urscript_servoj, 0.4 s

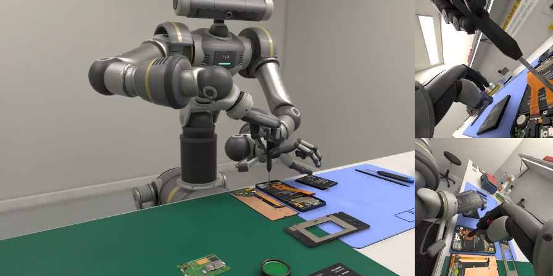R joints 95 52 -75 92 108 -51 -39, 678 -148 100, 2 18 -98, 38 91 18, 1, tips 15 33 104, 21 48 106, 5 45 104, -8 36 47, -19 35 43. L joints 70 -4 -78 70 -48 -105 86, 706 -29 47, 63 53 -57, -52 -26 -81, 19, tips 13 -24 104, 20 -55 105, 6 -55 105, -8 -34 56, -18 -32 50. Torso joints 164. Camera 1250 -619 298, -86 46 -23, 48 88 0
servoj([1.6546, 0.9121, -1.3015, 1.6079, 1.8858, -0.8978, -0.6827]) # right
rq_move(252) # right
set_thumb([0.015, 0.033, 0.104]) # right
set_index([0.021, 0.048, 0.106]) # right
set_middle([0.005, 0.045, 0.104]) # right
set_ring([-0.008, 0.036, 0.047]) # right
set_little([-0.019, 0.035, 0.043]) # right
servoj([1.2304, -0.0653, -1.3543, 1.2286, -0.8338, -1.8403, 1.4982]) # left
rq_move(196) # left
set_thumb([0.013, -0.024, 0.104]) # left
set_index([0.020, -0.055, 0.105]) # left
set_middle([0.006, -0.055, 0.105]) # left
set_ring([-0.008, -0.034, 0.056]) # left
set_little([-0.018, -0.032, 0.050]) # left
set_torso([0.164])

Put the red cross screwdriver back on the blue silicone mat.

servoj([1.7135, 0.9012, -1.3660, 1.6610, 1.7996, -0.9050, -0.6715]) # right
rq_move(254) # right
set_thumb([0.014, 0.043, 0.100]) # right
set_index([0.018, 0.039, 0.103]) # right
set_middle([0.005, 0.041, 0.102]) # right
set_ring([-0.008, 0.037, 0.047]) # right
set_little([-0.018, 0.035, 0.043]) # right
servoj([1.2298, -0.0664, -1.3543, 1.2259, -0.8334, -1.8391, 1.4993]) # left
rq_move(195) # left
set_thumb([0.013, -0.023, 0.104]) # left
set_index([0.021, -0.055, 0.105]) # left
set_ring([-0.008, -0.034, 0.055]) # left
